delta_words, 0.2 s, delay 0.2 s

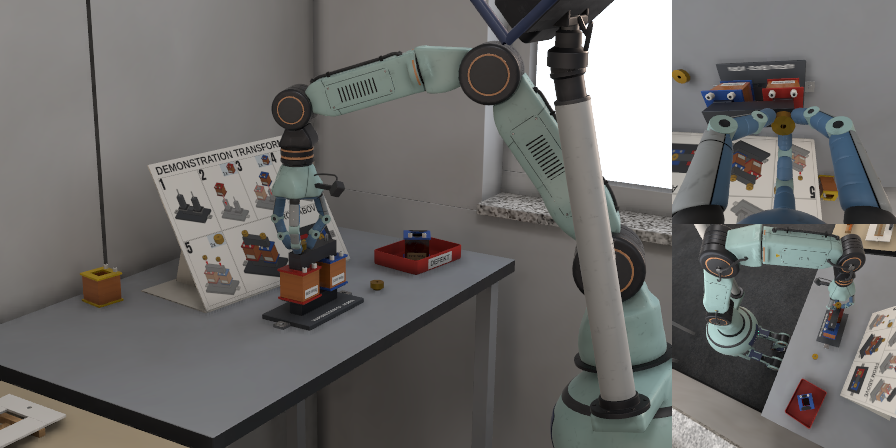R -71 571 1868, 0 100 0, -92 0 -39, 22, tips 0 -19 146, 16 9 147, -16 11 146. Base. Camera 717, 0 28 96, 100 1 0

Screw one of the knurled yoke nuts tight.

R right 1 away 1 cw 55 close 15t500508497i489495495m509491495 B500500500
